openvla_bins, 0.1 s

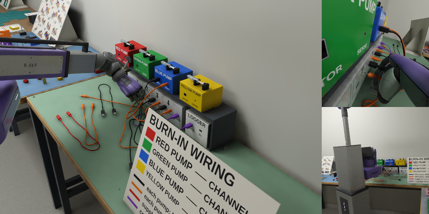R -73 -30 1387, 44 69 57, 53 30 -79, 0, tips 17 36 105, 19 58 104, 7 32 70, -8 29 64, -17 31 57. Base. Camera 1530, -1 -86 -51

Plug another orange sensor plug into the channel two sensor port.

128 128 128 128 128 128 0 128 128 128 128 128 128 128 128 128 128 128 128 128 128 128 128 128 128
